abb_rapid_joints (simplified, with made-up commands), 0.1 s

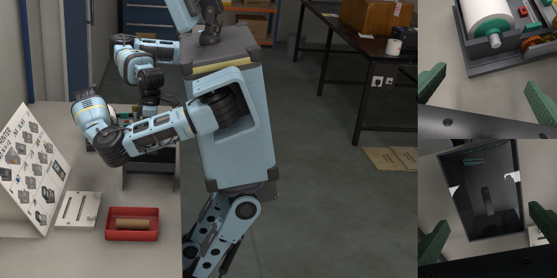R joints 106 11 -93 130 89 -87 -61, 238 -2 192, 0 0 -100, 0 100 0, 110. L joints 79 4 -74 82 79 -59 -39, 449 -173 152, -4 -68 -73, -96 22 -16, 110. Torso joints 488. Base. Camera 173 1577 959, -8 -90 -44, -100 6 7
T_ROB_R: MoveAbsJ [105.6,10.7,-92.6,129.8,89.3,-87.4,-60.8], v10, fine, tool0;
T_ROB_R: g_MoveTo 110.0;
T_ROB_L: MoveAbsJ [78.7,4.4,-73.7,81.6,79.3,-59.2,-38.7], v10, fine, tool0;
T_ROB_L: g_MoveTo 109.6;
Set_torso [488.0];
Set_base [0.0,0.0,0.0];

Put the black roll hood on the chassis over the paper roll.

T_ROB_R: MoveAbsJ [104.6,10.0,-94.3,129.8,87.2,-87.0,-60.1], v80, fine, tool0;
T_ROB_R: g_MoveTo 70.0;
Set_base [0.1,0.0,0.0];
